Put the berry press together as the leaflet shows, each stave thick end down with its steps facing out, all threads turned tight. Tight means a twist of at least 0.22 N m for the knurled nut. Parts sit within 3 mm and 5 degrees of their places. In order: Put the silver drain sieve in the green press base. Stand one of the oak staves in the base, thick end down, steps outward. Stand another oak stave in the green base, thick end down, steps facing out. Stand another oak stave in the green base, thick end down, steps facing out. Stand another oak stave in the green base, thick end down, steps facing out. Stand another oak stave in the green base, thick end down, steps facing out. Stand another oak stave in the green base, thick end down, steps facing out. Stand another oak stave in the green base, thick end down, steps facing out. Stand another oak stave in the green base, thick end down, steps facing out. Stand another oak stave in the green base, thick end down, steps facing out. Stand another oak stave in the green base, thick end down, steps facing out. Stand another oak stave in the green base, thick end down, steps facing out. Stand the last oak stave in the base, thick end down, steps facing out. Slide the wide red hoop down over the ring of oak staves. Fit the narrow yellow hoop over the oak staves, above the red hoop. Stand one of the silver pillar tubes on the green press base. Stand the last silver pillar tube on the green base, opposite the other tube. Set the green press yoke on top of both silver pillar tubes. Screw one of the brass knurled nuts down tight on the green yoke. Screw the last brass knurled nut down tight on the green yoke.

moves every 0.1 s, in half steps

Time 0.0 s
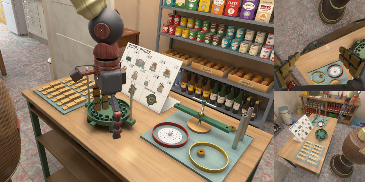C529 R484603382499600500459500591132e417453390

R496496501500500500460
R504500509500500500460
R515506522500500500460
R534520543
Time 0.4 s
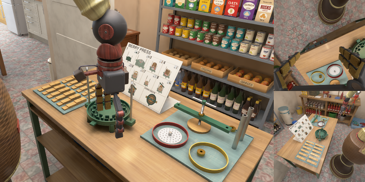C529 R487604385499600500459500591129e419454391

R555536564
R570550580499500498460
R575554587501500497460
R573556587501500497460
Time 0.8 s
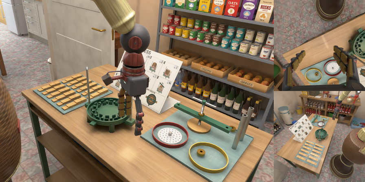C529 R503616402499600499460500591097e432465399

R572556586501500497460
R570556584501498497460
R572558584503498497460
R572560586503500497462
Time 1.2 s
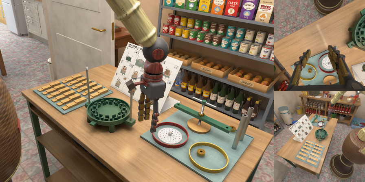C529 R519629421498600500459500591060e446481409

R572560584
R573560583500500496500
R572562584
R568560581
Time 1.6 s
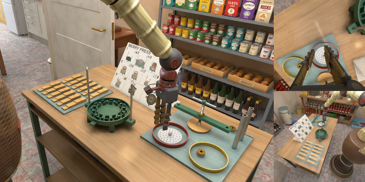C529 R535644439499600499459500591036e457501420

R563556572
R547544555
R528528534
R515512516
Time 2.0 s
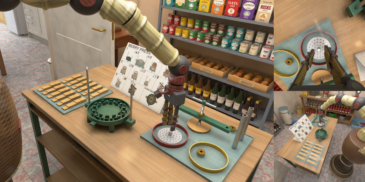C529 R545653450499600499459500591036e462520426

hold
hold
hold
hold
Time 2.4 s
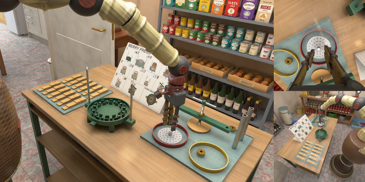C529 R545653450500600500459500591036e462521427

hold
hold
R497492497
hold
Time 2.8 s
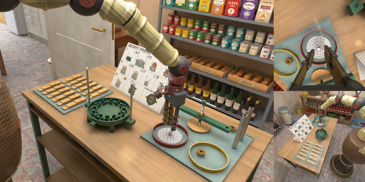C529 R545653450500600500459500591036e462520426

hold
hold
hold
R500512500
R502526499
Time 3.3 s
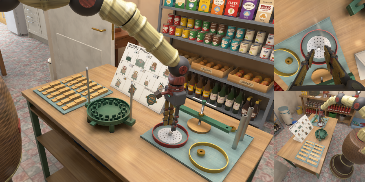C529 R545654450500600500459500591036e462522426

R501538497
R501538497
R499532498
R499518498502500499464
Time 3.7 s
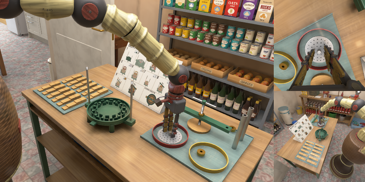C529 R546663450500600500459500591036e464530427

R497504499
R497498499
hold
hold
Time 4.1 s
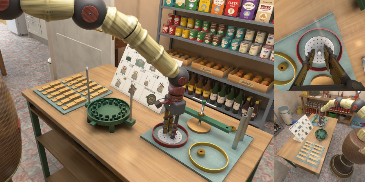C529 R546664450500600500459500591029e464531426

hold
hold
hold
hold
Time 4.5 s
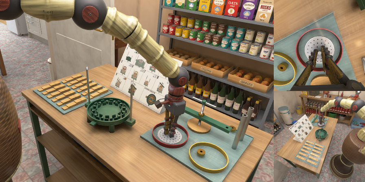C529 R546664450500600500459500591014e464531426

hold
R497492499
R497482499
R496468501
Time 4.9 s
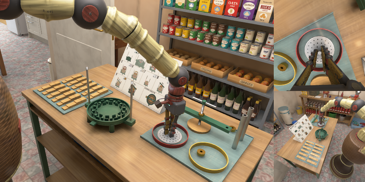C529 R546664450500600500459500591014e464530426

R494450507
R487440516
R476432542
R458432568
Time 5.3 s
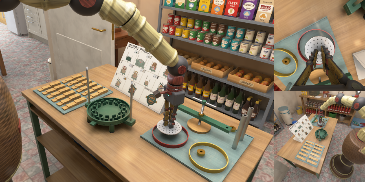C529 R543652454500600501459499591014e461519428

R439436586498500501500
R422444591
R406454584
R398462574
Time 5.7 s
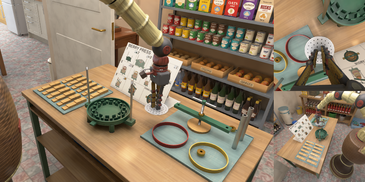C529 R528641473501600500459501591014e452503439

R387474557
R379484543
R375494526
R373500509
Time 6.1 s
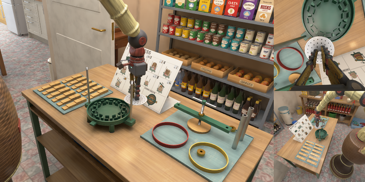C529 R502637484501600500459501591014e439490446

R375508493
R383514481
R408520478
R436522480
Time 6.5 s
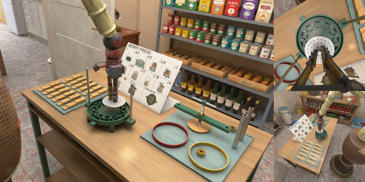C529 R477641481501600500459500591014e430483447

R469522486
R488518492
R499508496
hold
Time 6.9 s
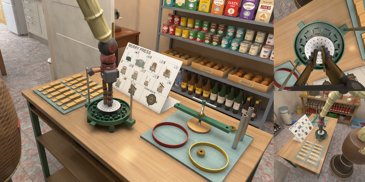C529 R473646480500600500459500591014e430485448

hold
hold
hold
hold
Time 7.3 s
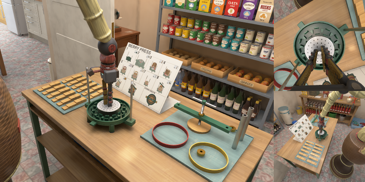C529 R473645479500600500459500591014e430484448

hold
hold
hold
R499500496
R497506497
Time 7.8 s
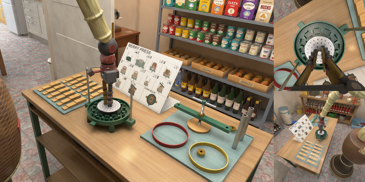C529 R473646479500600500459500591014e430485448

R497514497
R497518497
R497520497
R499518496
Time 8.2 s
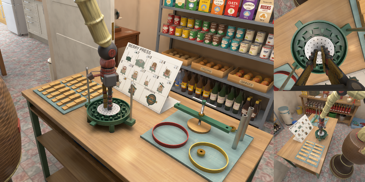C529 R473651479500600500459500591014e431488449

R499512496
R499506496502500499512
R499500498
R499496498500500500500
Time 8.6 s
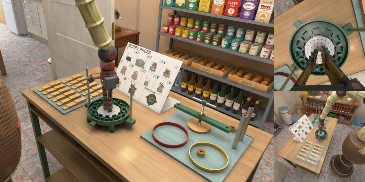C529 R473653479500600500459500591014e432490450

hold
hold
hold
hold
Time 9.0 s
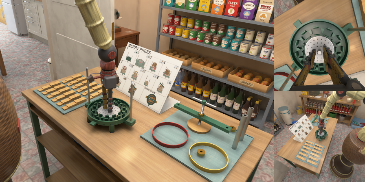C529 R473653479500600500459500591026e432490450

hold
hold
R497486497
R497472499500500500518
R495454504
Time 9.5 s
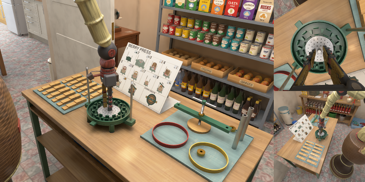C529 R473649480500600500459500591026e431488449

R490442513
R480434536500498500500
R468436562501494497500
R458452585502488495500
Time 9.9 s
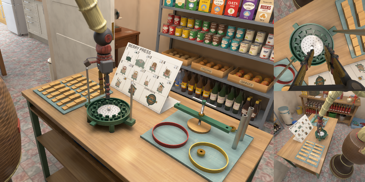C529 R467636490502600501456500590043e423479451

R449472600504480494500
R447496605506474493500
R447518605507472491500
R448540602509472490500
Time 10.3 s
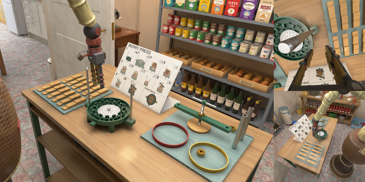C529 R456638514508600505440501580044e414480462

R450552597510472492500
R458558583510476492500
R464558568509480494500
R476546542506486498500
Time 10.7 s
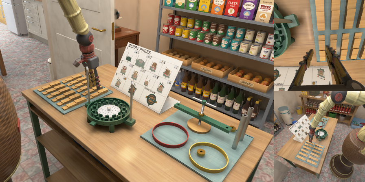C529 R447651531511599511427501569044e409491474

R487528520504494499500
R496510506
hold
hold
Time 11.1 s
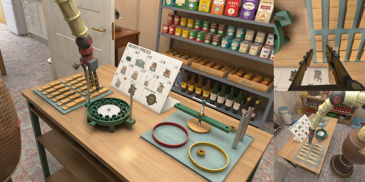C529 R446653533512599512427500568044e408495476

R499496496502500499500
hold
hold
R502508499
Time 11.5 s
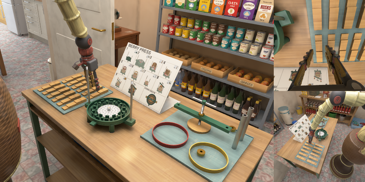C529 R446654533512598513427500568044e408495476

R503522501
R504532500
R505534502
R503528501
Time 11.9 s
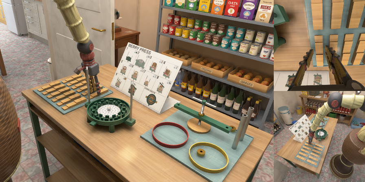C529 R447661534512599513427500568044e410501479

R502518499500500500474
R499506498
R499500498502500499500
hold
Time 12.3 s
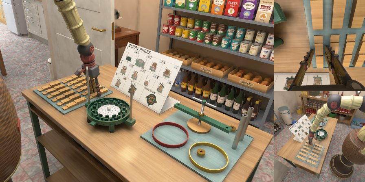C529 R448664534512598513426500568038e411504479

hold
hold
hold
hold
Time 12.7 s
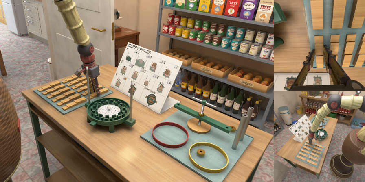C529 R448664534512598513427500568028e411504479

R499494498
R499482498
R499466496496498500500
R498456494482486498500
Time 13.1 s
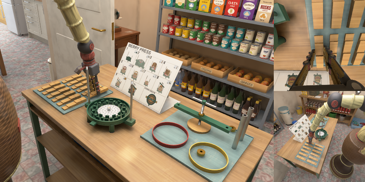C529 R448659534512599510425502566028e410501479

R500452494467474498500
R501456491453466495500
R503464490445460491500
R504470488441456491500
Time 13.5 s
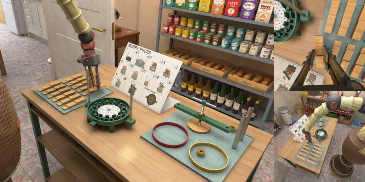C529 R448651532517596479411524539028e406502484

R505472485439454492500
R505474481439454492500
R506474478441454491500
R506476478441454491500
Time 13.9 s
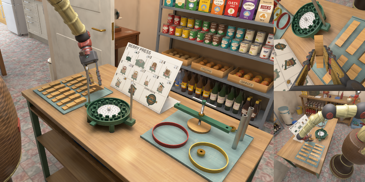C529 R450646529534579448407535493028e399514494

R508478477438454490500
R509484475438454490500
R509486475441454491500
R511490474441454491500
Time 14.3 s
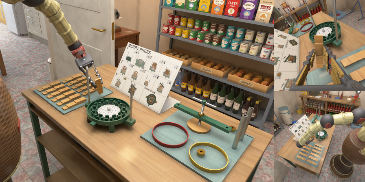C529 R452643524558549435419527448028e392528501

R511494474441454491500
R510506477443456492500
R508516482448460493500
R504520488464472495500
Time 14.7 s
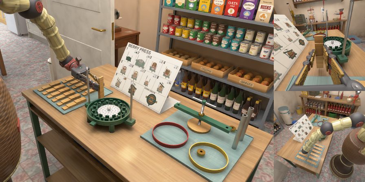C529 R455646520579521442440503420028e386541503

R502520493483486496500
R500510496495494498500
R498502494498498501500
hold
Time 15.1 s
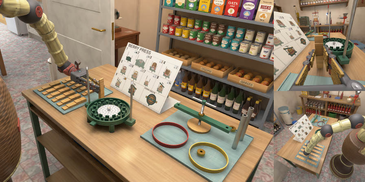C529 R455648520581518445444500417028e385546503

hold
hold
hold
R499498498
R499502498
